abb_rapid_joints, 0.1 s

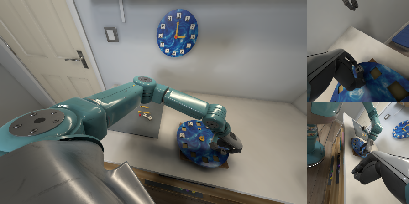R joints 87 58 -71 91 115 -78 -60, 502 -261 143, 0 0 -100, 0 100 0, 0, tips 11 43 121, 22 48 125, 3 51 126. L joints 87 25 -92 97 63 -49 23, 518 -2 32, -1 1 -100, -58 82 2, 9, tips 18 -30 107, 18 -62 109, 7 -44 63. Torso joints 240. Base. Head 47 41. Camera 154 62 502, 52 55 -66, 73 -68 0
T_ROB_R: MoveAbsJ [87.3,58.2,-71.1,90.6,115.0,-78.4,-60.2], vmax, fine, tool0;
T_ROB_R: g_MoveTo 0.0;
T_ROB_R: Set_thumb [11.2,42.5,121.3];
T_ROB_R: Set_index [22.0,48.2,125.0];
T_ROB_R: Set_middle [3.4,50.8,125.6];
T_ROB_L: MoveAbsJ [86.7,25.4,-92.3,96.8,63.1,-49.3,23.3], vmax, fine, tool0;
T_ROB_L: g_MoveTo 8.7;
T_ROB_L: Set_thumb [17.7,-29.6,107.0];
T_ROB_L: Set_index [17.9,-62.3,108.9];
T_ROB_L: Set_middle [6.6,-44.4,62.8];
Set_torso [240.2];
Set_base [0.0,0.0,0.0];
Set_head [46.9,41.0];

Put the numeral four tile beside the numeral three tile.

T_ROB_R: Set_thumb [10.4,42.5,121.4];
T_ROB_R: Set_index [21.7,47.0,124.9];
T_ROB_R: Set_middle [3.0,50.0,125.5];
T_ROB_L: MoveAbsJ [86.7,25.4,-92.3,96.7,63.3,-49.2,23.0], vmax, fine, tool0;
T_ROB_L: g_MoveTo 10.3;
T_ROB_L: Set_thumb [17.7,-27.6,106.9];
T_ROB_L: Set_index [17.9,-64.3,108.9];
T_ROB_L: Set_middle [6.6,-43.0,62.9];
Set_base [0.0,0.1,0.0];
